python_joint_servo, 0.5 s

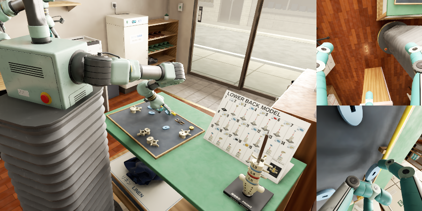R joints 76 37 -117 95 65 -90 153, 557 -319 51, 41 -43 -81, 56 -58 59, 42, tips 0 28 102, 27 12 149, -26 12 149. L joints 113 61 -75 123 -119 146 -79, 344 294 454, 0 0 -100, 0 -100 0, 142, tips 0 82 147, 71 -41 147, -71 -41 147. Torso joints 444. Base. Camera -592 -663 778, 82 28 -49, 34 -94 3
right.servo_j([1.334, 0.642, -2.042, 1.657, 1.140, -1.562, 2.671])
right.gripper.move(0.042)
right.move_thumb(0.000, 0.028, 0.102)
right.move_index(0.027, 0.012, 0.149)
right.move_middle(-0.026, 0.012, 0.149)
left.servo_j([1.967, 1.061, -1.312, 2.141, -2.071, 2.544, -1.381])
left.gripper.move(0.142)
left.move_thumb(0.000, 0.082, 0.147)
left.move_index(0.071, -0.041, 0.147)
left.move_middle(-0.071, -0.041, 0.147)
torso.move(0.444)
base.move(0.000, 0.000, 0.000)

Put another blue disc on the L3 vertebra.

right.servo_j([1.299, 0.545, -1.967, 1.518, 1.452, -1.813, 3.030])
right.gripper.move(0.026)
right.move_index(0.017, 0.011, 0.147)
right.move_middle(-0.015, 0.009, 0.146)
left.servo_j([1.967, 1.061, -1.311, 2.142, -2.070, 2.544, -1.380])
